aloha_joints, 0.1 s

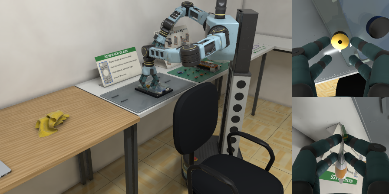R joints 117 54 -118 129 73 -60 -34, 466 -138 152, 44 16 -88, -40 92 -4, 0, tips 19 -4 129, 19 9 129, -19 13 129, -19 -11 130. L joints 77 58 -87 106 -99 84 -102, 457 248 52, 0 0 -100, -87 -50 0, 32, tips 19 24 131, 19 -24 131, -19 -24 131, -19 24 131. Torso joints 663. Base. Camera 301 1733 685, 11 -90 -43, -99 -12 0
[1.343, 1.019, -1.526, 1.858, -1.729, 1.463, -1.779, 0.28, 0.019, 0.024, 0.131, 0.019, -0.024, 0.131, -0.019, -0.024, 0.131, -0.019, 0.024, 0.131, 2.037, 0.934, -2.061, 2.248, 1.282, -1.041, -0.593, 0.00, 0.019, -0.004, 0.129, 0.019, 0.009, 0.129, -0.019, 0.013, 0.129, -0.019, -0.011, 0.130, 0.663, 0.000, 0.000, 0.000]

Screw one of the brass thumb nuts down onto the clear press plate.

[1.337, 1.018, -1.523, 1.894, -1.735, 1.467, -1.096, 0.29, 0.019, 0.024, 0.131, 0.019, -0.024, 0.131, -0.019, -0.023, 0.131, -0.019, 0.023, 0.131, 2.037, 0.934, -2.061, 2.249, 1.281, -1.041, -0.592, 0.00, 0.019, 0.005, 0.125, 0.020, -0.007, 0.121, -0.018, -0.006, 0.120, -0.018, 0.007, 0.121, 0.663, 0.000, 0.000, 0.000]
